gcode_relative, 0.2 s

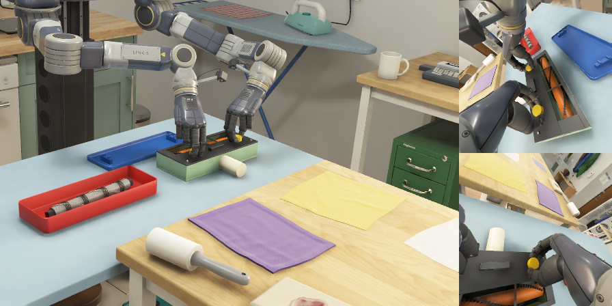R 627 -91 65, 1 1 -100, 88 -48 0, 18, tips 15 30 124, 24 63 126, 6 64 125, -10 42 56, -22 42 51. L 624 69 65, 1 1 -100, -17 99 1, 18, tips 16 -30 124, 24 -63 125, 6 -63 125, -10 -42 56, -22 -41 51. Base. Camera 1863 -1254 768, -64 67 -38, 70 71 7

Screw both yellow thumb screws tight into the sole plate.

T1 G91 G1 X-0.4 Y0.2 Z-0.1 A-0.3 B0.1 C-14.9 S3.2
T2 G91 G1 X0.4 Y0.3 Z-0.1 A-0.1 B0.1 C-15.2 S3.1
T2 M100 (thumb) -1.1 0.4 0.9
